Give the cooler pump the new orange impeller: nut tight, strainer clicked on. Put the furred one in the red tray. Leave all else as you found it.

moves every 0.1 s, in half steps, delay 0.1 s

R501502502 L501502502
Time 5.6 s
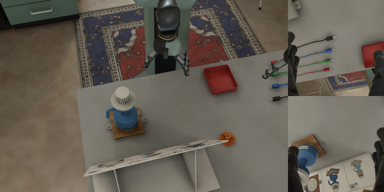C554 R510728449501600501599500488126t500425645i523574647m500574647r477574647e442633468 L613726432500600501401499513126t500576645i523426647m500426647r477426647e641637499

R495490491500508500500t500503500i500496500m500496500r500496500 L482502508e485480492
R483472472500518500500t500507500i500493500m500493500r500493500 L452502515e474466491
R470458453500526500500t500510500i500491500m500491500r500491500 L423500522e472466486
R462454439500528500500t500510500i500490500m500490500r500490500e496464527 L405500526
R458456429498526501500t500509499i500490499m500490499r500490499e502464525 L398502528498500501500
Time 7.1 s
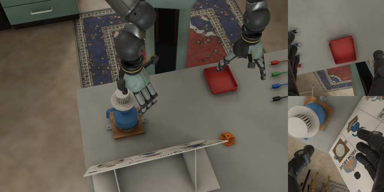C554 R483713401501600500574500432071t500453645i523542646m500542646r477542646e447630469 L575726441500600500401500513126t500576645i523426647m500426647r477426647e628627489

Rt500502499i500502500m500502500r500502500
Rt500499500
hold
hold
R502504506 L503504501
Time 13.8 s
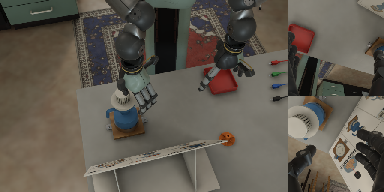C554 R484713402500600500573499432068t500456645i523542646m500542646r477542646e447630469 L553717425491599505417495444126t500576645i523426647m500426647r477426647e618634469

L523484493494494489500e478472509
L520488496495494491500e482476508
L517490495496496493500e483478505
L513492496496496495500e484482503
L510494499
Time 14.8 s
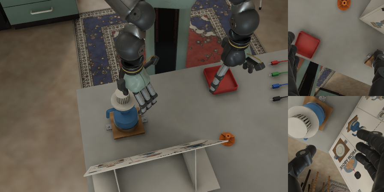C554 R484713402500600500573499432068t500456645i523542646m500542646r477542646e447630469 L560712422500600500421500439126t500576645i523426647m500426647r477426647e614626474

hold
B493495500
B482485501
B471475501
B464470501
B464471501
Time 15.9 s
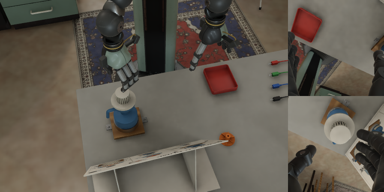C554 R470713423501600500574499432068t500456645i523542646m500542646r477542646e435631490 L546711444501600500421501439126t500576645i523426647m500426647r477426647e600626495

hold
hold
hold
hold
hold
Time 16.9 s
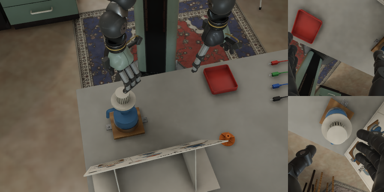C554 R471713422500600500574500432068t500456645i523542646m500542646r477542646e435630490 L547712443500600500421500439126t500576645i523421645m500426647r477421645e601626495

Li500485489r500485489
Li500491493r500491493
hold
L501500504
R501506504 Lt500498500m500502500
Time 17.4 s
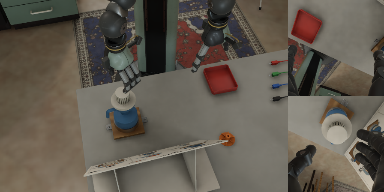C554 R471713422500600500574500432068t500456645i523542646m500542646r477542646e435630490 L547712443500600500421500439126t500576645i523398630m500426647r477398630e601626495

R499524503 Lt500495500m500505500
R498546501 Lt500492500m500508500
R497564499 Lt500490500m500510500
R498572501t500502500i500498500m500498500r500498500 Lt500490500m500510500
R499566503t500505500i500495500m500495500r500495500 Lt500491500m500510500
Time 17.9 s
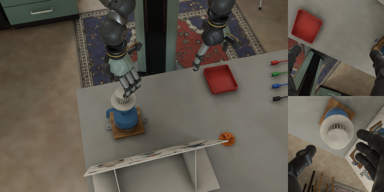C554 R471721422500600500574500432068t500456645i523542646m500542646r477542646e433634487 L547711443500600500421500439115t500568645i523399630m500435647r477399630e601626495

R499548503t500509499 Lt500493500m500511500
R501526502t500501500i500499500m500499500r500499500 Lt500494500m500511500
R501508504t500501500i500499500m500499500r500499500 Lt500494499m500504500
Ri500499500m500499500r500499500 Lt500493499m500504500
Rt500502500i500498500m500498500r500498500 Lt500496500m500501500
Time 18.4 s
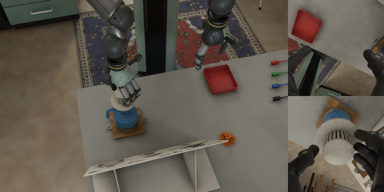C554 R471732422500600500574500432059t500461645i523538646m500538646r477538646e430640484 L547712443500600500421500439089t500557646i523399630m500450647r477399630e601626495

Rt500505500i500495500m500495500r500495500 Lt500496501i500501500m500515500r500501500
Rt500509500i500492500m500492500r500492500 Lt500502500i500499499m500501500r500499499
Rt500511500i500490500m500490500r500490500 Lt500499500
Rt500501500i500501500m500499500r500501500 Lt500497500m500501500
Rt500505498i500499499m500496499r500499499 Lt500496499i500496496m500498499r500496496
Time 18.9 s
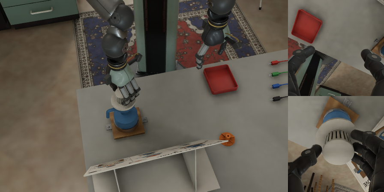C554 R471732422500600500574500432048t500468645i523531646m500534647r477531646e430640484 L547712443500600500421500439081t500554646i523400632m500454647r477400632e601626495

Rt500516495i500494498m500490498r500494498 Li500497497r500497497
Rt500528489i500486496m500483496r500486496 Li500497497r500497497
R501502502t500527489i500486497m500481496r500486497 Li500498498m500498500r500498498
Rt500529488i500486497m500475494r500485497
Rm500474494r500486497
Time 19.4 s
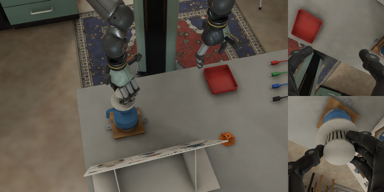C554 R470732422500600500574500432043t500474643i523524645m500535646r477525645e430640484 L547711443500600500421500439079t500550645i523400632m500453646r477400632e601626495

hold
Rt500529488
R501498502 Lt500498500m500502500
R501488502 Lt500495500m500506500
R501474502 Lt500492500m500509500
R501466504 Lt500489500m500511500
R502468508e520480508 Lm500511500
R502468506501502502500 Lt500491500m500511500
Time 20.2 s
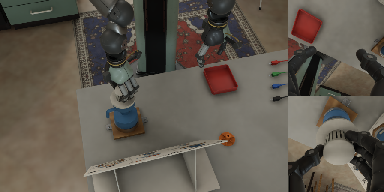C554 R470727422500600500574499432042t500474643i523524645m500534647r477524645e431638485 L547712443500600500421500439065t500543645i523401632m500460646r477401632e601626495

R497466509501506502500 Lt500491500m500512500
R482464523500508500500 Lt500489500m500506500
R467466540500508500500 L501502502t500490500m500505500
R449488558500508500500 Lt500495500m500504500
R440514568500508500500 Lm500501500
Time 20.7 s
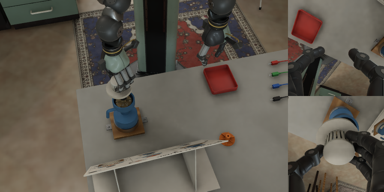C554 R467718426500600500570500429042t500474643i523524645m500534647r477524645e426631490 L547712443500600500421500439039t500530645i523401632m500473646r477401632e601626495

R441544565500508500500e419506522 Lt500493498i500498498m500510497r500498498
R450566554502508499500e433520513 Lt500499500i500497497m500501500r500497497
R460582544503508501500e446532503 Lt500496499i500497497m500505499r500497497
R466588538501508502500e455540498 Lt500500501i500497498m500497502r500497498
R470592537500510500500e460544494 Lm500497501
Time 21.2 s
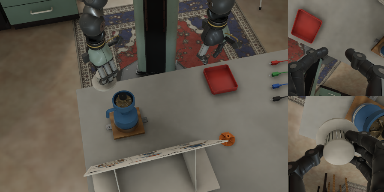C554 R452730442500600500565500424042t500474643i523524645m500534647r477524645e405634495 L547712443500600500421500439028t500525644i523401633m500479646r477401633e601626495

R471592534500510500500e467544494 Li500496496m500497501r500496496
R474592529500508500500e474548490 Li500498498r500498498
R477592526500508500500e477550488
R482590523498508501500e479554488
R487580519498508501500e481564487
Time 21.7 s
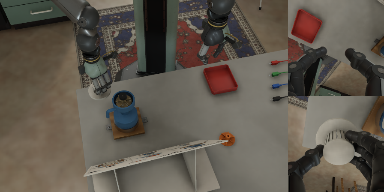C554 R445755450500600500558500418042t500474643i523524645m500534647r477524645e396647493 L547711443500600500421500439030t500525645i523398629m500477647r477398629e601626495

R492562513500508500500e486554490
R496546506500508500500
R501530502
R503520501498502501500t500522492i500491498m500481496r500490498
Rt500508498i500497499m500493499r500497499
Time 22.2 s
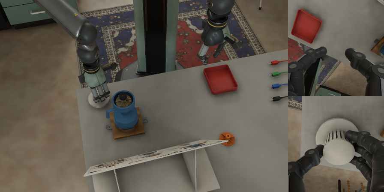C554 R442770453500600500552500415042t500474643i523524645m500534647r477524645e393660491 L547712443500600500421500439030t500525645i523398629m500477647r477398629e601626495

Rt500499500i500501500m500501500r500501500
hold
Ri500501500m500501500r500501500
Rt500500499i500501500m500501500r500501500
Rt500498500i500503500m500503500r500503500
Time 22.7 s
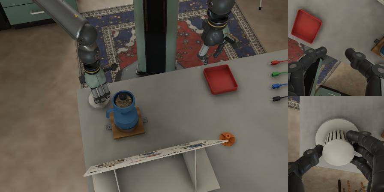C554 R442771453500600499552499414047t500471644i523525645m500536647r477526645e392660491 L547712443500600500421500439030t500525645i523398629m500477647r477398629e601626495

Rt500492501i500510501m500507500r500510501
Rt500486501i500515501m500509500r500514501
Rt500489501i500512501m500506500
hold
Rm500499500
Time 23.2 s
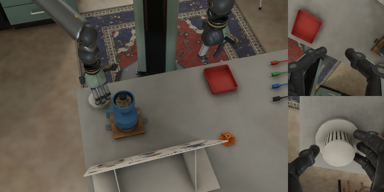C554 R442771453500600499552500415065t500461644i523538646m500544647r477538646e392660491 L547712443500600500421500439030t500525645i523398629m500477647r477398629e601626495

Rm500498500
Rm500497500
Rm500497500
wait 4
L503502503
hold
hold
L501502504
hold
R503496501
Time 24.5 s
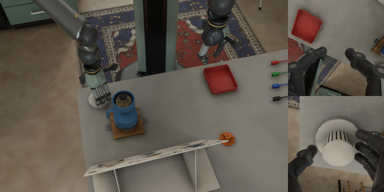C554 R442771453500600499552500415064t500458645i523540646m500541647r477540646e392660491 L547712444500600500421500439030t500525645i523398629m500477647r477398629e601626495

R503480501500502500500
R503460501t500502500i500498500m500498500r500498500
R504444501500506500500t500505500i500495500m500495500r500495500
R509432495500512500500t500509500i500491500m500492500r500491500e506458511
R515418489502516499500t500503500i500499500m500494500r500499500e515454508
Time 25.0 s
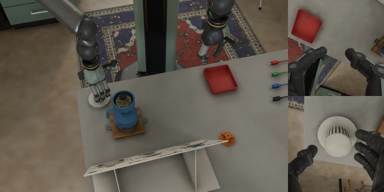C554 R442763452500600499550499413061t500460645i523539646m500539647r477539646e391656493 L547712444500600500421500439030t500525645i523398629m500477647r477398629e601626495

R522408484502516499500t500509499i500496500m500496499r500496500e521450508
R527404479500516500500t500501500i500499500m500499500r500499500e529448505
R529406474501516502500t500504500i500495500m500496500r500495500
R539414464500514500500i500495500r500495500
R550426453500514500500t500513498i500494499m500494499r500494499e572450488
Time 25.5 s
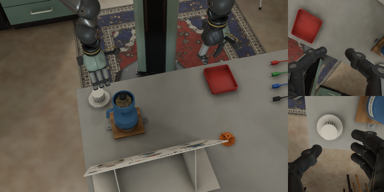C554 R448739447500600500537500407048t500467644i523533646m500532647r477533646e397643495 L547712444500600500421500439030t500525645i523398629m500477647r477398629e601626495

R560444443500516500500t500500501i500499500m500499500r500499500e592456479
R565460435500516500500t500503500i500498500m500498500r500498500
R565478435500514500500t500496501i500500501m500501501r500500501
R562490438498514501500
R551498450498516501500
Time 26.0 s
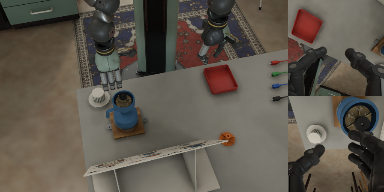C554 R463725430500600500523500403039t500471645i523528646m500529646r477529646e419636489 L547712444500600500421500439030t500525645i523398629m500477647r477398629e601626495

R539500464498514501500t500499500
R522500483499508498500
hold
R499502503498500501500
hold
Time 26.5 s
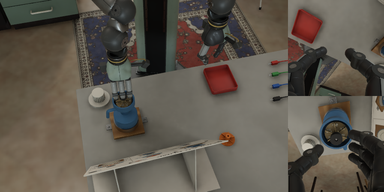C554 R471724421500600500514500401042t500470645i523529647m500529647r477529647e431640484 L547712444500600500421500439030t500525645i523398629m500477647r477398629e601626495

hold
R503522503500512500500t500502500i500498500m500497500r500498500 L503502501
R504542505500524500500m500498499
R502550506500528500500t500509498i500495499m500495499r500495499
R501540504500526500500t500502500i500498500m500498500r500498500
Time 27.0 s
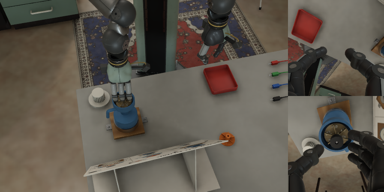C554 R472729422500600500505500400040t500470645i523528647m500528647r477528647e430643483 L547712444500600500421500439030t500525645i523398629m500477647r477398629e601626495

R501522504500516500500t500506499i500496499m500496500r500496499
Rt500498501i500501500m500501500r500501500
Rm500501500r500501500
Rt500500501i500499500m500499500r500499500
R501502502t500505500i500495500m500494500r500495500
Rt500505500i500491500m500491500r500491500e509494501
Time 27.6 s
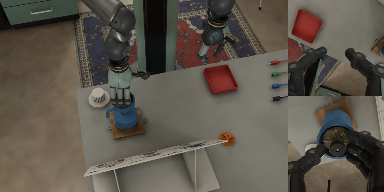C554 R472734422500600500493500400034t500474645i523525646m500525646r477525646e429646482 L547712444500600500421500439030t500525645i523398629m500477647r477398629e601626495

Rt500505500i500496500m500495500r500496500
Rt500505500i500496500m500501500r500496500
Rt500505500i500496500r500496500
Rt500503499i500499500m500497499r500499500
Rt500513494i500494498m500489497r500494498
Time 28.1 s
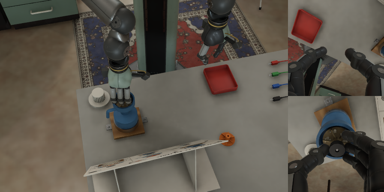C554 R472734422500600500493500400024t500481645i523517646m500522647r477517646e429645482 L547712444500600500421500439030t500525645i523398629m500477647r477398629e601626495

Rt500523488i500489495m500483495r500489495
Rt500525487i500488495m500483494r500488495
R501500502t500523489i500491497m500481494r500491497
Rt500521490i500496499r500496499
Rt500518492i500499501r500499501
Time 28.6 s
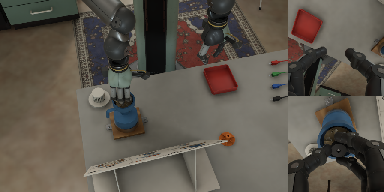C554 R472734422500600500493500400019t500486643i523505642m500522647r477505642e429645482 L547712444500600500421500439030t500525645i523398629m500477647r477398629e601626495

R499500498500494500500t500515494i500502502m500481495r500502502
R499500498500454500500t500513495i500503502m500483495r500503502
R497500499500412500500t500512495i500504501m500486496r500504501
R497500499500392500500t500510496i500504501m500488496r500504501e520474510
R499500498499388503500t500508497i500504501m500489497r500504501
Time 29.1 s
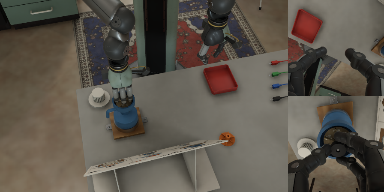C554 R471734422500600500525500403019t500484644i523507643m500522647r477507643e430644483 L547712444500600500421500439030t500525645i523398629m500477647r477398629e601626495

R499500498499388503500t500507497i500503501m500488497r500503501
R501500497500388500500e516486505
R501500497500388500500t500509497e510498499
R501500497500388500500t500510496e507506496
R501500497501388502500t500511496i500499500r500499500e510506497
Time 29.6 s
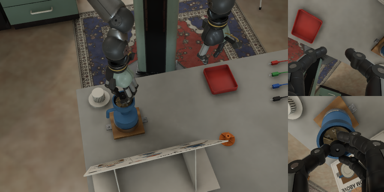C554 R471734422500600500596500473020t500483644i523511645m500521647r477511645e432639485 L547712444500600500421500439030t500525645i523398629m500477647r477398629e601626495

R503500497499386503500t500512496m500487497e512502498
R504500499498388501500m500487496e512500498
R504500499500388500500e512502498
R506500498501388502500t500509496m500487496e514502498
R506500500501388502500t500507497i500501500m500488496r500501500e511504496
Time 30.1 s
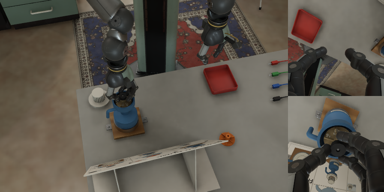C554 R471734421500600500572500569020t500484644i523510644m500522648r477510644e433639485 L547712444500600500421500439030t500525645i523398629m500477647r477398629e601626495

R507500502500388500500t500505498i500502501m500488497e510502499
R505500503498388501500m500489497r500502501e510500499
R505500503498390501500m500488497e510502497
R505500503501388502500e510502499
R505500503501388502500e511500501
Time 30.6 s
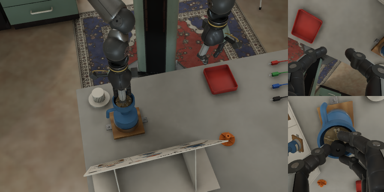C554 R471734421500600500477500597020t500483645i523511645m500522648r477511645e434639484 L547712444500600500421500439030t500525645i523398629m500477647r477398629e601626495

R506500504500390500500e509498501
R504500505500390500500e504498501
R502500506498388501500e504500499
R502502506498390501500t500505499i500501500m500489497e504498501
R502500506500388500500t500504499e506498500
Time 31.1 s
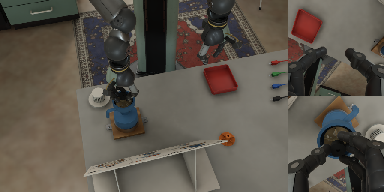C554 R472734421500600500404500529020t500483645i523511645m500522648r477512645e434638485 L547712444500600500421500439030t500525645i523398629m500477647r477398629e601626495

R501500504501388502500r500501500e506502498
R501502504501396502500t500504499m500492498
R501500504500434500500t500501499m500497499r500501500
R501500502500476500500t500500499m500501500r500499500
R501502502t500499500r500501500
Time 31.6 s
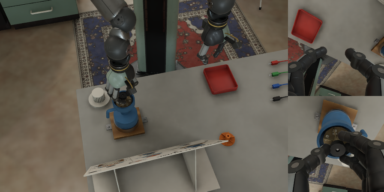C554 R472734422500600500418500443021t500482645i523512645m500522648r477512645e435637486 L547712444500600500421500439030t500525645i523398629m500477647r477398629e601626495

Ri500501500m500501500
Rt500499500i500502500m500501500r500502500
Rt500497500i500504500m500503500r500503500
Rt500493500i500509501m500505500r500509501
Ri500509501m500504499r500510501
Ri500508501m500501499
